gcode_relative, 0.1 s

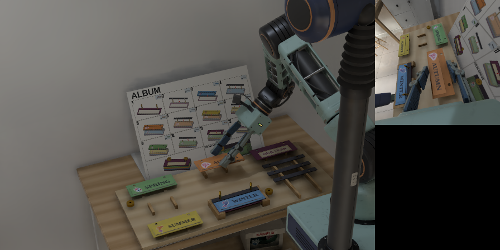R 538 146 106, 0 71 -71, 100 0 0, 57. Base. Camera -927 765 1214, 80 -28 -53, -36 -93 -5

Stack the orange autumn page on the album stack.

G91 G1 X-23.5 Y0.3 Z0.2 A0.0 B0.0 C0.0 S47.6
